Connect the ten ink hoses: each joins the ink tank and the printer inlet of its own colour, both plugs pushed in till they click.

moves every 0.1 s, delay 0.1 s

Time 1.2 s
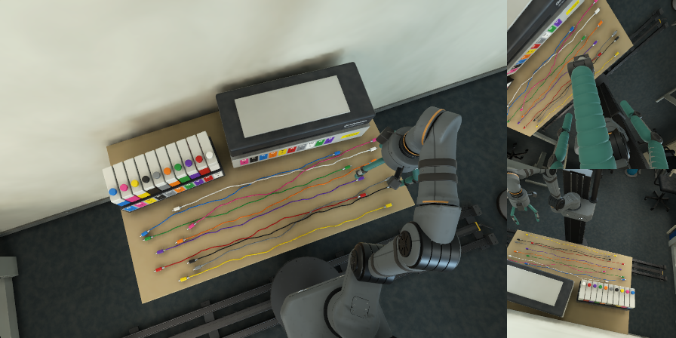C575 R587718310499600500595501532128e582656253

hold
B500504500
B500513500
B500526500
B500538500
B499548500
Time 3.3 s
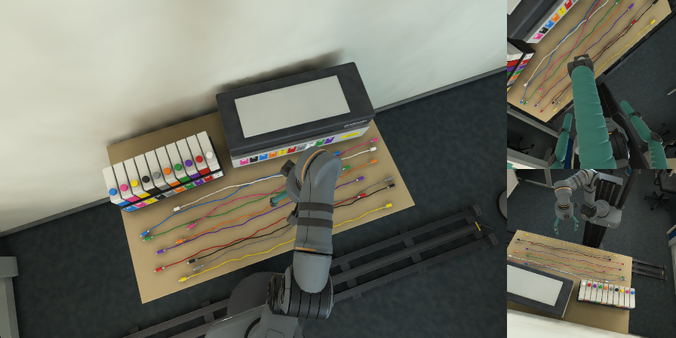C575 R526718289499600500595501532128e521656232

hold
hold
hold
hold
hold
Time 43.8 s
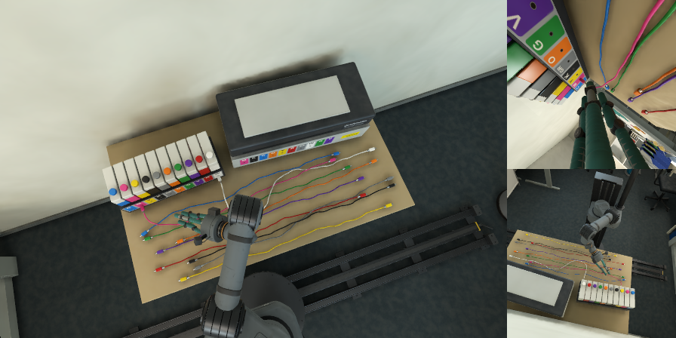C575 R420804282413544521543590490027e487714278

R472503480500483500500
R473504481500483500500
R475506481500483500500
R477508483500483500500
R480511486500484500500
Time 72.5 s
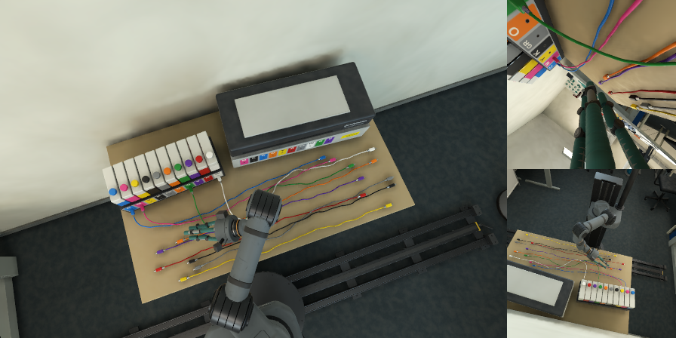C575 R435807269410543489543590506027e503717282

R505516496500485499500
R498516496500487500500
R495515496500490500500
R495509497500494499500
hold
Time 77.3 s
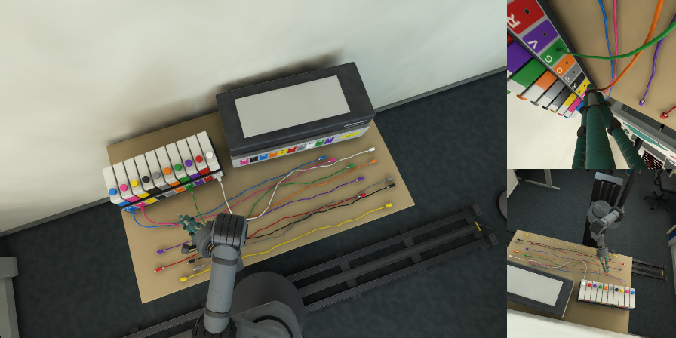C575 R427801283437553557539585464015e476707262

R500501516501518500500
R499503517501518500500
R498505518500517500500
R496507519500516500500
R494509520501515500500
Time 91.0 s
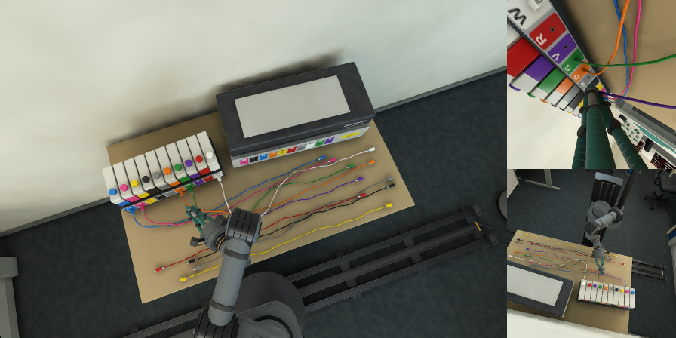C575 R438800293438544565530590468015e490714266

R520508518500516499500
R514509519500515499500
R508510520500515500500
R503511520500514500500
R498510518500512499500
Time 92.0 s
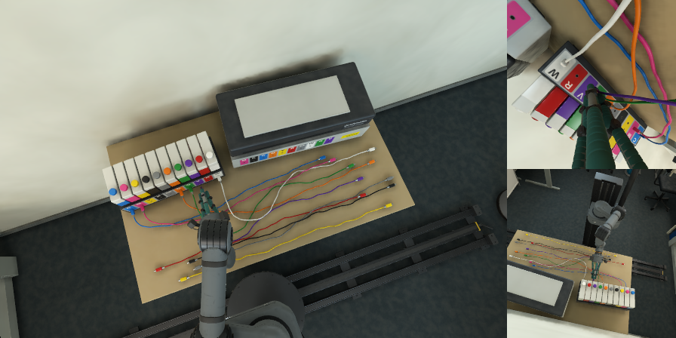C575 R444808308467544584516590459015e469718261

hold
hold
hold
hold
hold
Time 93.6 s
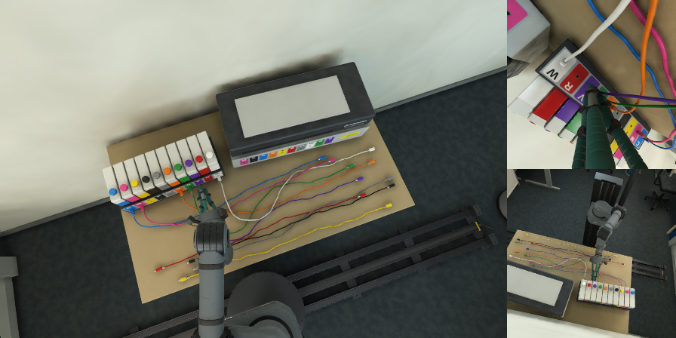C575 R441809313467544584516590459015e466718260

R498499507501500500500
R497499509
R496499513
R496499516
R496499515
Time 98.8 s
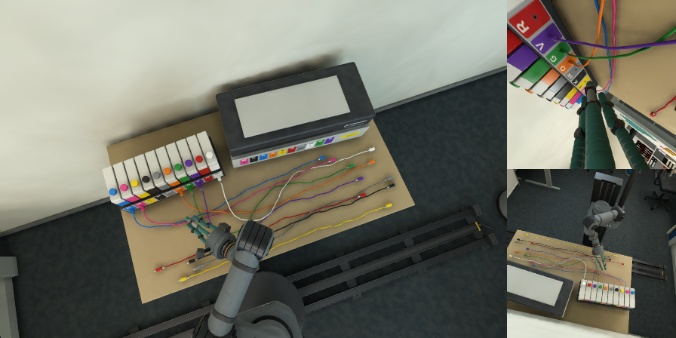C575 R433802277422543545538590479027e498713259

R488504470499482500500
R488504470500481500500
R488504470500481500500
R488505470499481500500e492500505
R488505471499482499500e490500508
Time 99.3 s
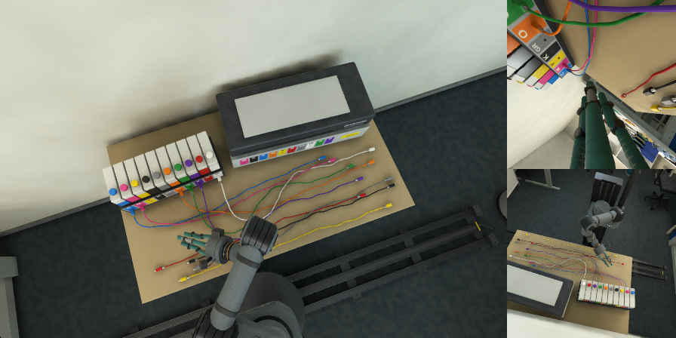C575 R426804260411543516542590492027e498715262

R488504471500482499500
R489504472500482500500
R490506474500483500500
R489509476500483500500
R488512479500484500500
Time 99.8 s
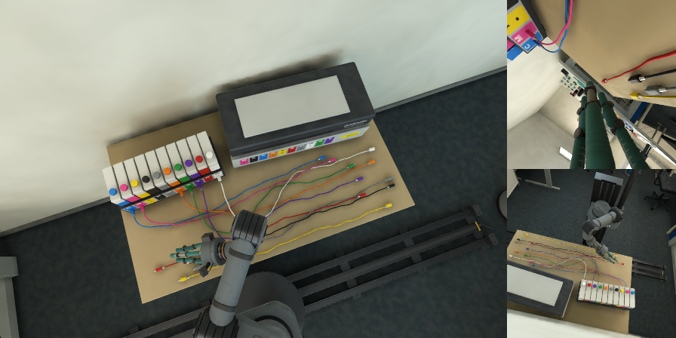C575 R420807245411543487543590507027e490717268

R489515484500485499500
R490516489500486499500
R492516493500489500500
R495511496500493500500
R498504499
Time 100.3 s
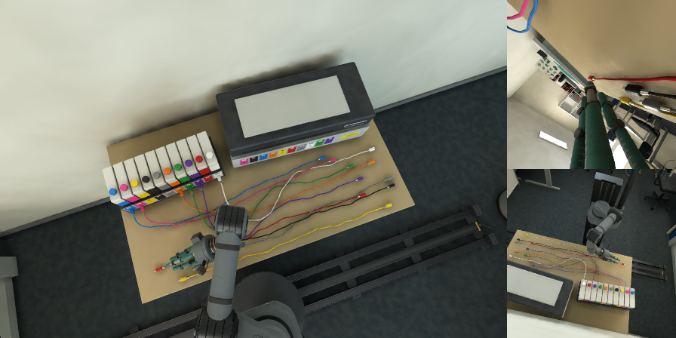C575 R415815240416544466540590516027e478724272

hold
R500500500500500500500
hold
hold
R494500498500501500500
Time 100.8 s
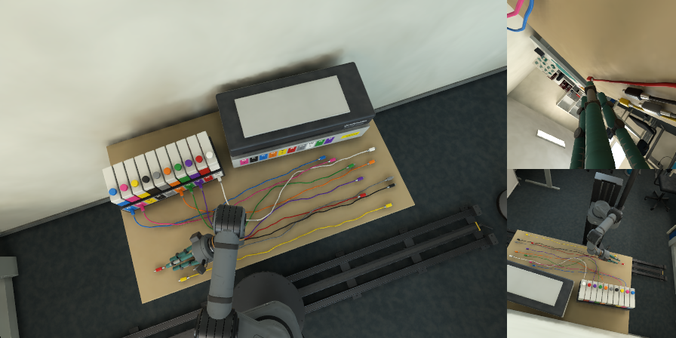C575 R415815240417544466540590516027e478724272

R486501495
R480502493500501500500e480501490
R479502494500502500500
R481504494
R484507494
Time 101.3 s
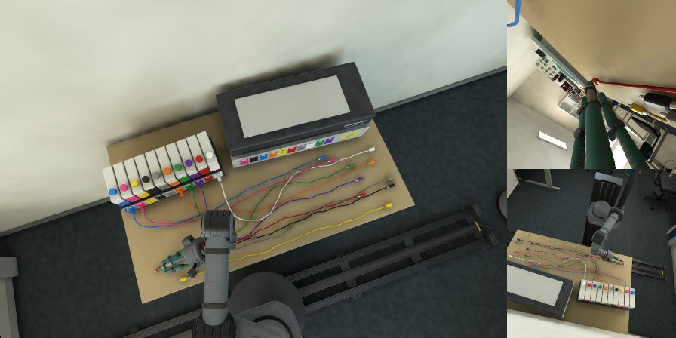C575 R405817236416544468541590516027e468725269

R488510496
R493512498
R498509499
R500505500500501500473
R500503500
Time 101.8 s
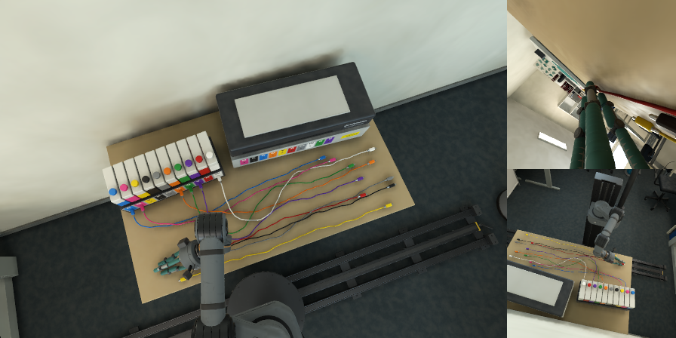C575 R402821235416543468540590515026e464730268

R500503500
hold
hold
hold
hold
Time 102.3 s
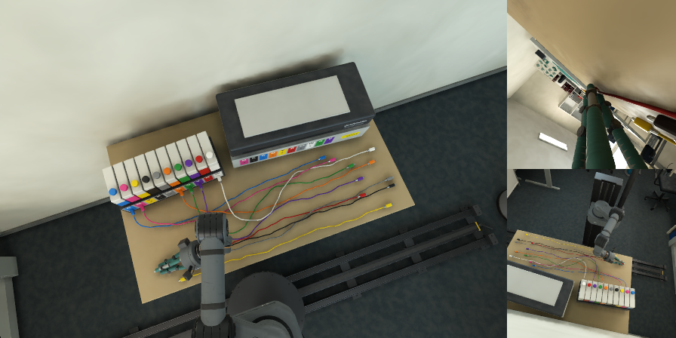C575 R402821235416543468541590515016e465731268

hold
hold
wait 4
R499486503500503500500
R498471507500507500500
R498461513500510500500e504460488
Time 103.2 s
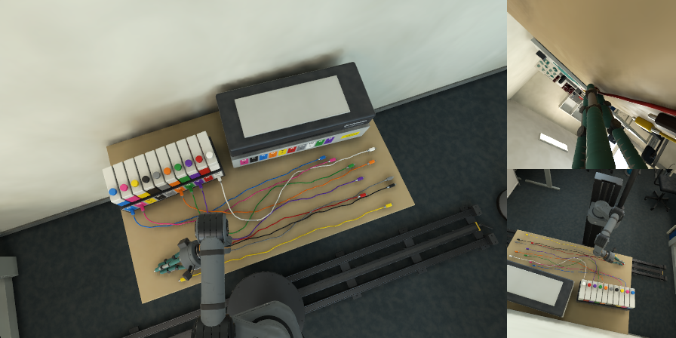C575 R402817236415544471542590514015e465724267

R497458521500513500500
R497464532500516501500
R498473541500518501500
R500482547500518501500
R502489548500518501500
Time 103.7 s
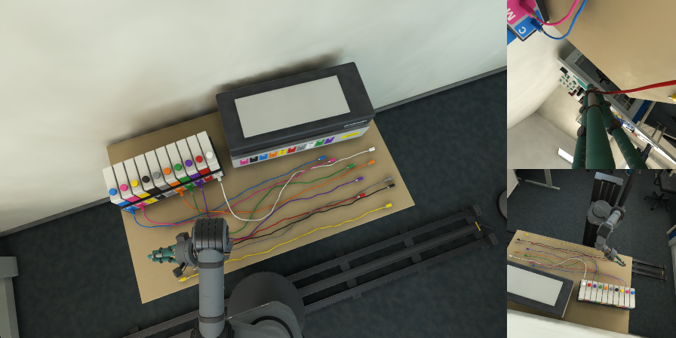C575 R401798255411545499545589500015e467706261

R507494546500518501500e506497496
R513497542500518501500e509499495
R522499538501519501500
R529501534501519500500
R536503529500518500500
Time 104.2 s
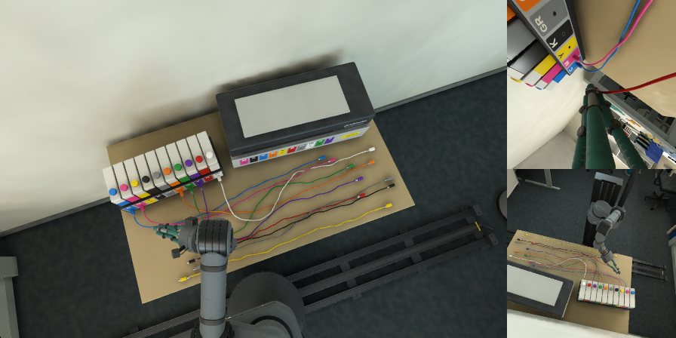C575 R408796276414544527542590487015e473705260

R542505525500518500500
R545506523500518500500
R545505522500518500500e528507496
R545505523500518500500e525506493
R544506522500517500500
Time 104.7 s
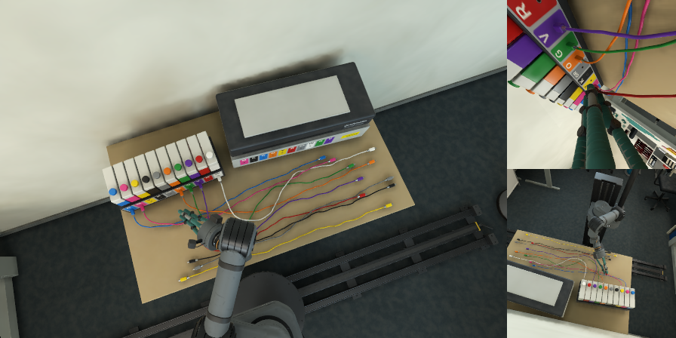C575 R434799291430543557534590473015e490709259

R542506523500517500500
R539507524500518500500
R530508523500517499500
R521509522500516499500
R511511521500515500500
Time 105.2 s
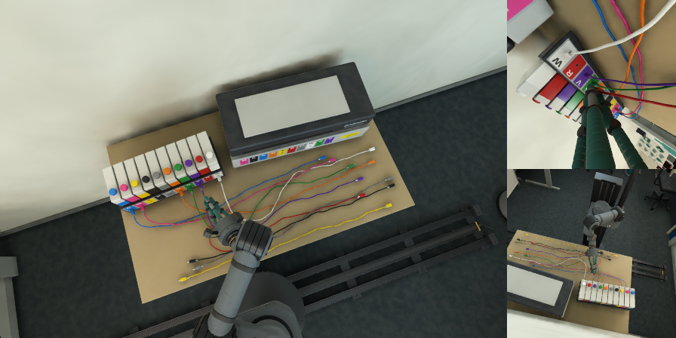C575 R453803303451544576524590463015e494713259

R504511521500514500500
R498511520500513499500
R495509516500510499500
R495505509500506500500
hold
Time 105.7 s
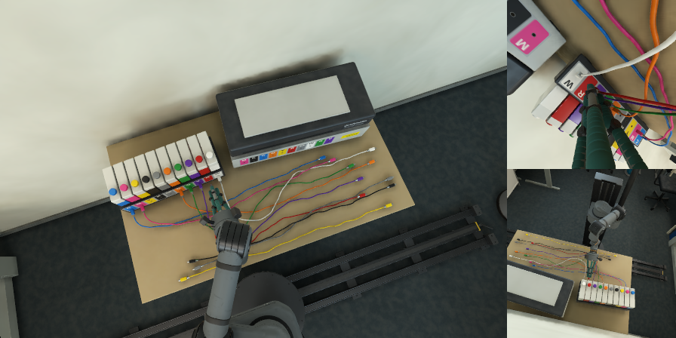C575 R453808313467544584516590459015e479717259

hold
hold
hold
hold
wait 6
R499501501
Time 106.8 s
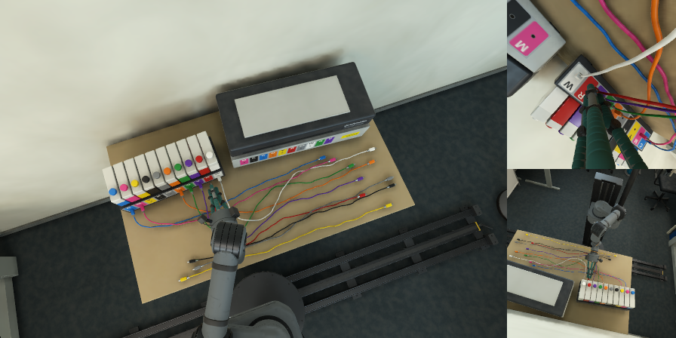C575 R453808313467544584516590459015e479717259

R497502507
R494503513
R495502513
R496500509
R498499506
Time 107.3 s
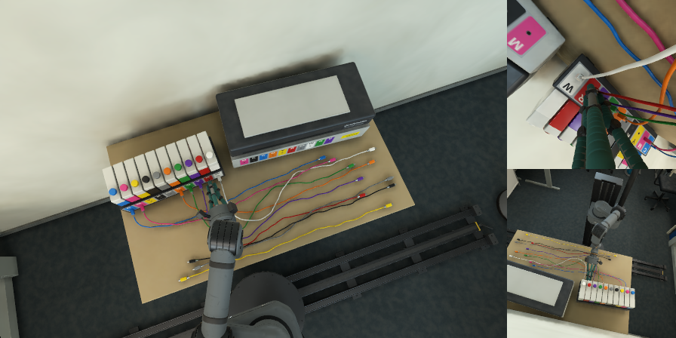C575 R451809317468544584515590459015e476718260

R497500509
R496500512501500500500
R495500515
hold
hold
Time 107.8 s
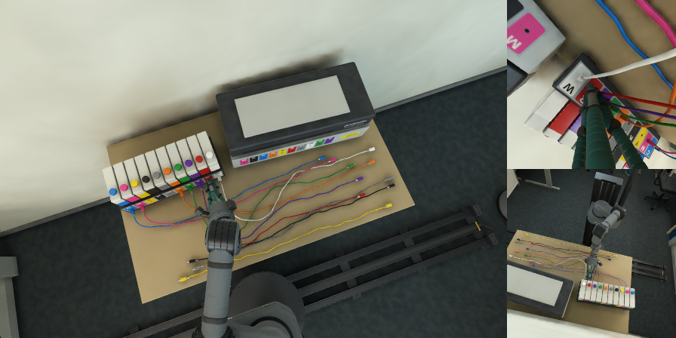C575 R450809320468545583516589458015e474717261

R498499506
R499499502
R500499499
R501500497
hold
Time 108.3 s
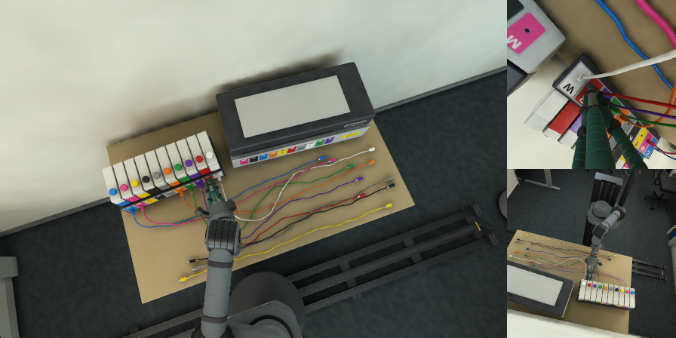C575 R450809319468543584516590460015e475718261

R501499497
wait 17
R500499499
hold
hold
hold
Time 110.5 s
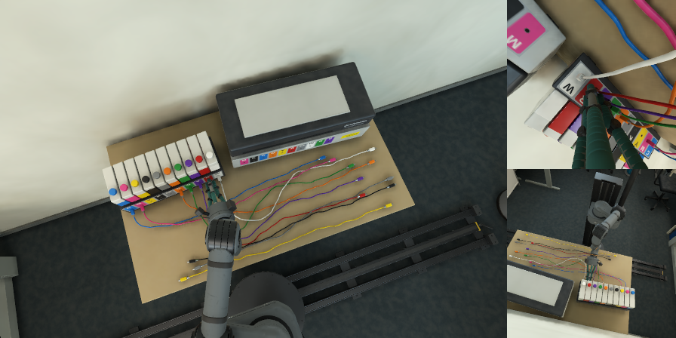C575 R450809319468543584516590459015e474718261

R500500500
hold
hold
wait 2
R500500500500500500512
hold
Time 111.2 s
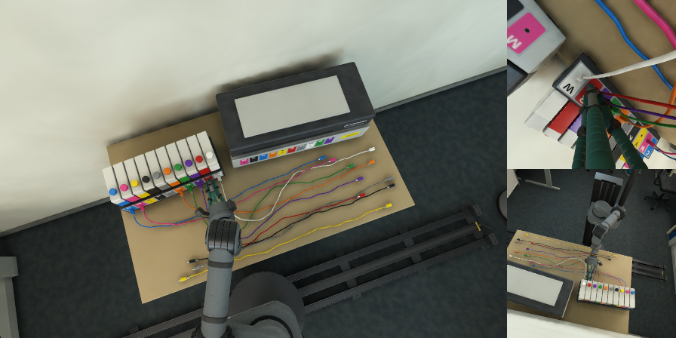C575 R450809319468543584515590460016e475718261

hold
hold
hold
hold
R502495494500499500500
R505486483500495500500
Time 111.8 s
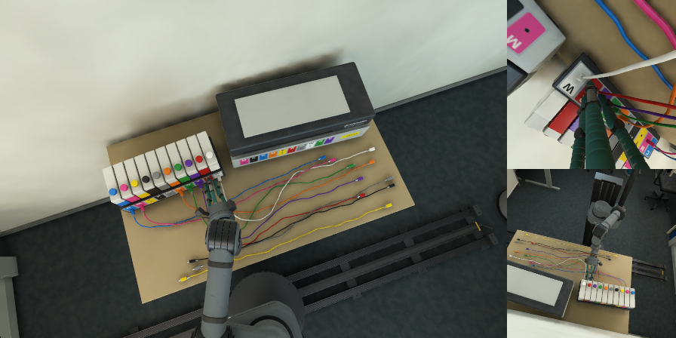C575 R450809319467543584516590460027e475717261

R508481472500491500500
R509481464500486500500
R507486462500482500500
R504492465500481501500
R502497468500480501500
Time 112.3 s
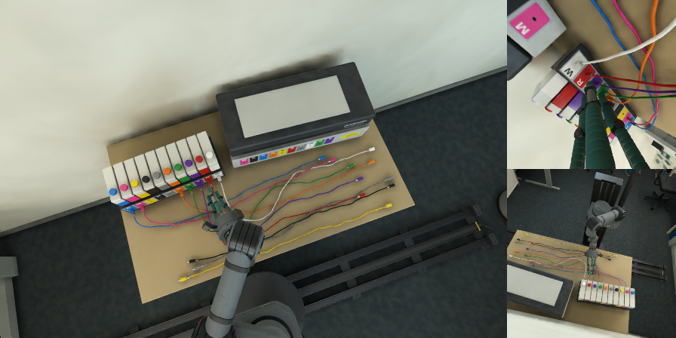C575 R454800302450544575525590464027e499710259

R500501469500480501500
R501503470500480501500
R501504470500480500500
R502504469499480500500e526501494
R501504469499481500500
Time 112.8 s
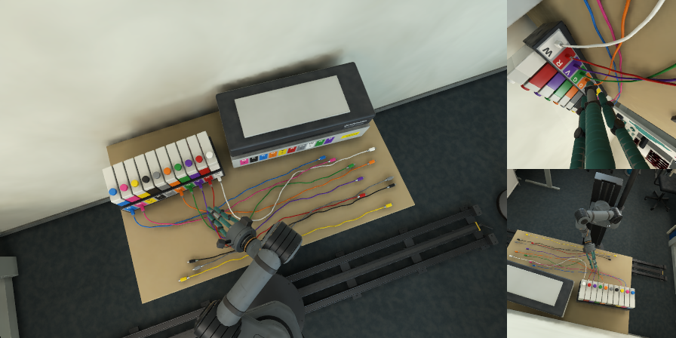C575 R455801284425543550536590476027e519712256

R501504469499481499500
R502504470499480499500
R502505470500480500500
R502505470499481500500
R502504469499481499500e503502506
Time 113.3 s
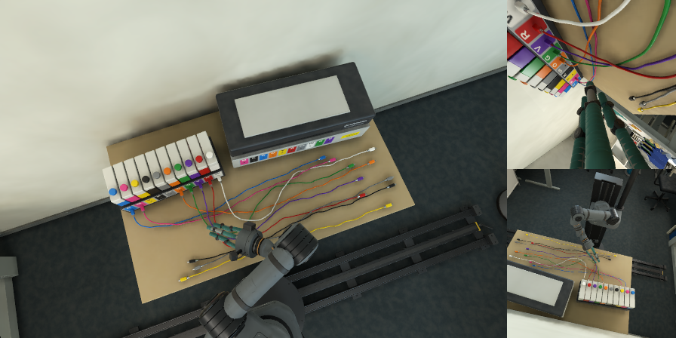C575 R456803268412543522542590490027e527713257

R503504469500481499500e500501505
R502505469500480500500
R502506470499480500500
R502507472499481499500
R500509474500482499500
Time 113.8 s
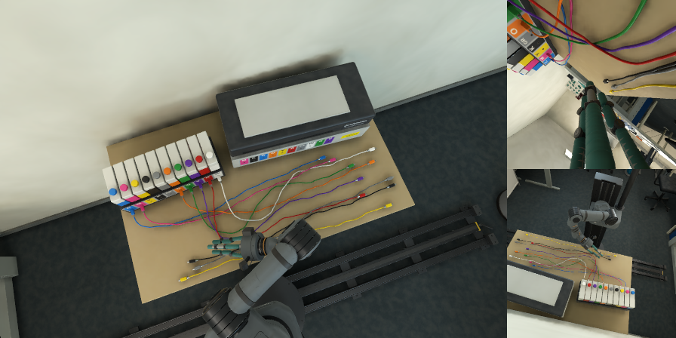C575 R457805253410543494543590503027e527715261

R498511478500483499500
R495514483499483499500
R494516487499484499500
R493516492500487500500
R494513495500491500500
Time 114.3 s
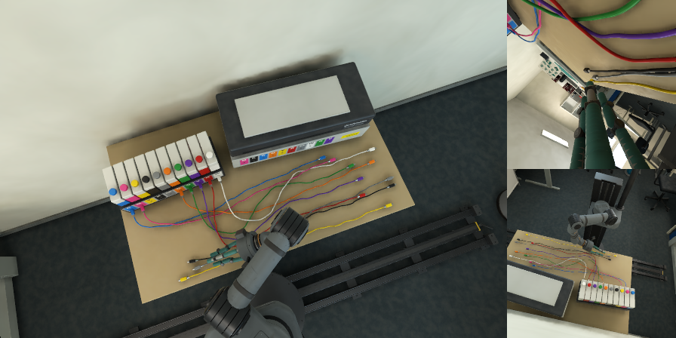C575 R455813243417543465540590517027e518722271

R497507498
Re497500497
hold
hold
hold
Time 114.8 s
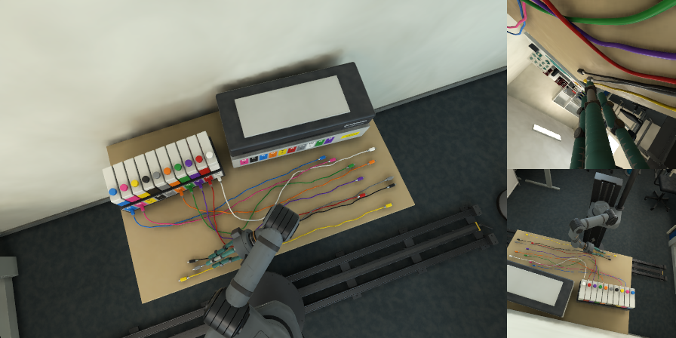C575 R454815242418544462540590518027e515724271

R489501497500502500500
R479502494500503500500
R475504493501503500500
R478507494
R486511496500501500500
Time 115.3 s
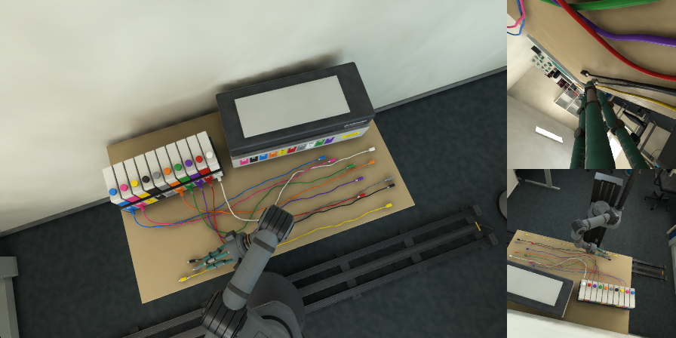C575 R444817240417544465540590517027e509726271

R493513497
R495509496500501500500
R494504494
R495503495
R498504498500500499473
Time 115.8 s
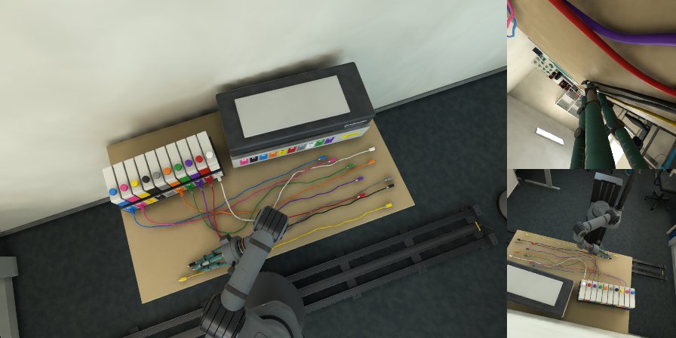C575 R441820237416543466540590517026e508730270

R500503499
R500503499
hold
hold
hold
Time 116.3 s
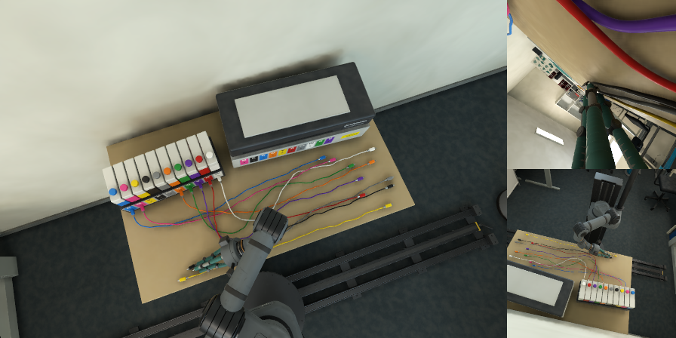C575 R441821237416543466540590517016e508730270

hold
hold
hold
hold
hold
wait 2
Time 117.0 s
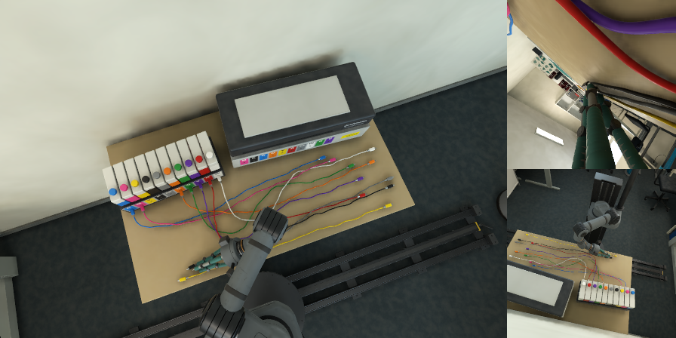C575 R441821237416543466540590517016e508730270

hold
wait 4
R502489502499503499500
R503475504499508499500
R501466508500512500500e512465478
R499465513500516501500
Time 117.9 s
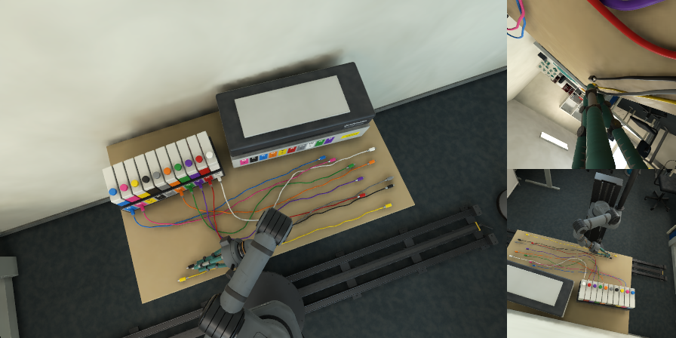C575 R442812239414544476543590512016e511720265

R494473517500517501500
R490483521500518501500
R488491524500518501500
R487496524500518501500
R487498525500518501500e490503493
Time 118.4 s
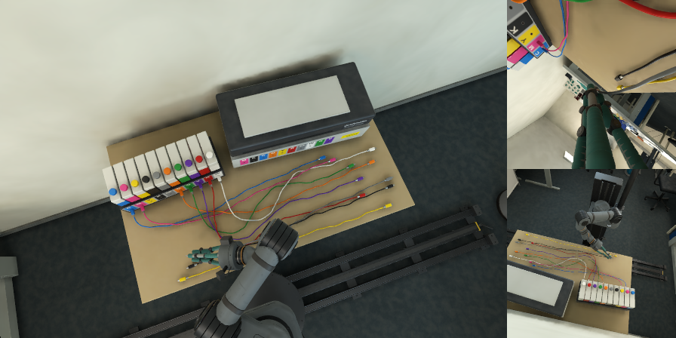C575 R436803252411544508544590496016e512713259

R487499526501518501500e486504493
R486499525501519501500e483505495
R486499525500519501500e478506498
R487500525500519500500e470505496
R487500525501518500500e463501494
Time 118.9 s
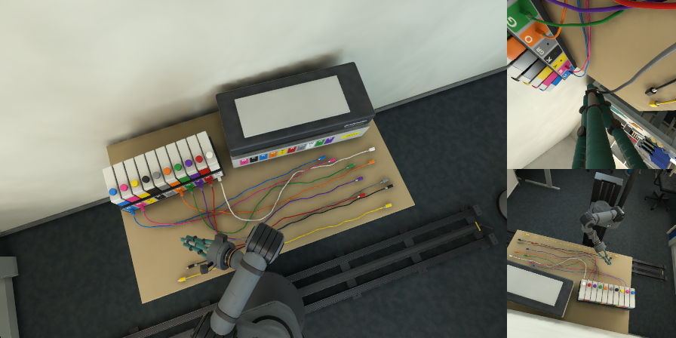C575 R428802265418544537540590481016e499714256

R487500524501519500500e457502492
R487499524501519500500
R487499524501518500500
R487500525501518501500e444498484
R488501524501518501500e442499479
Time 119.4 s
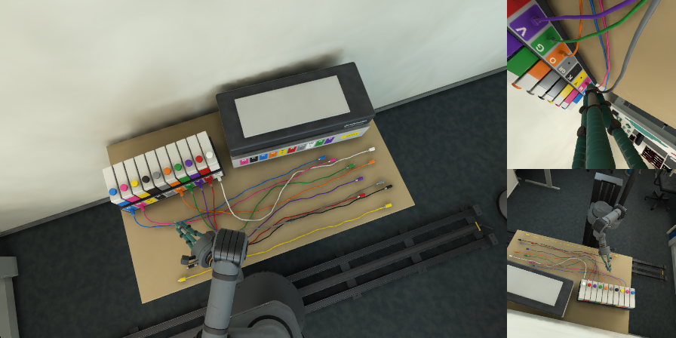C575 R422802278433544559533590470016e474713251

R489502522501518500500
R489505523500518499500
R489507524500517500500
R489507523501515500500
R491509521501514500500e461507486
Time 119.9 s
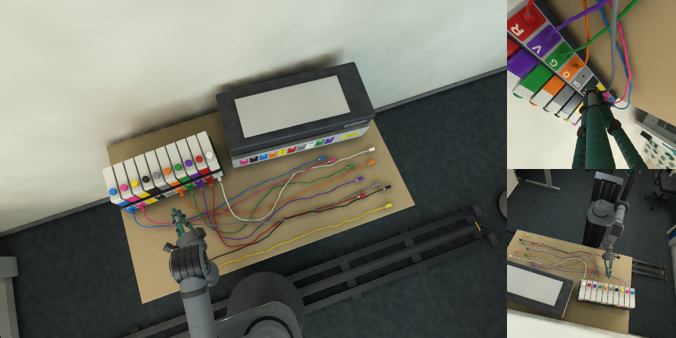C575 R416805291456543579521590463016e449714241

R492510519500513500500e467508489
R493509516500510500500e476507493
R495504509500506500500e486504495
hold
hold
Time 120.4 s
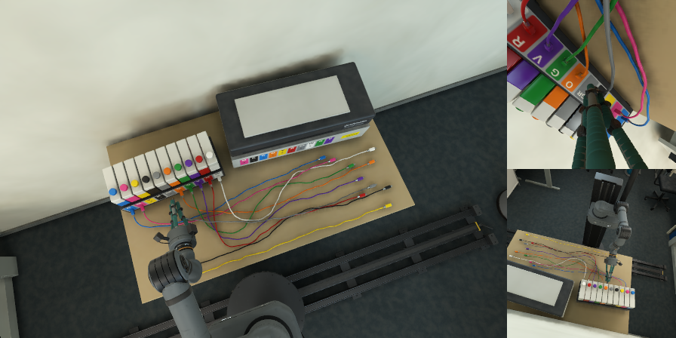C575 R414807297466543584516590460016e438717238

R499501500
hold
hold
hold
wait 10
R497501506
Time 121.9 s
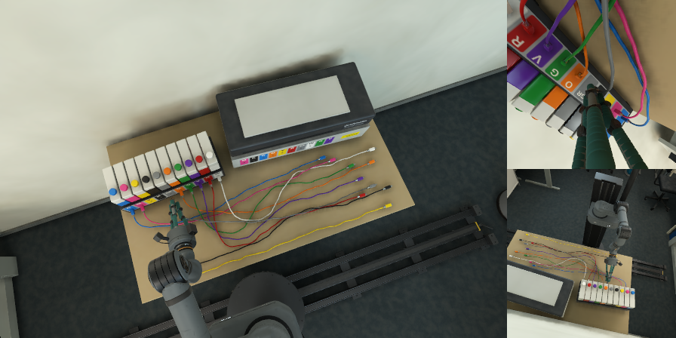C575 R414808297466543584516590460016e438717238

R494502513
R495502513499500499500
R497501508
R498499506
R498499508
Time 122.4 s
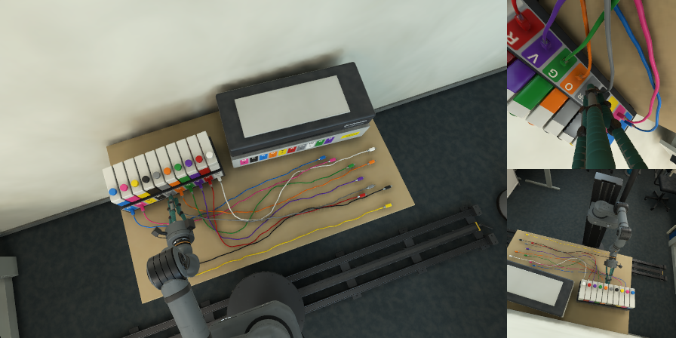C575 R412808301466544583517590459016e437717240

R496499512
R496499515501500501500
R496499514
hold
R498499505
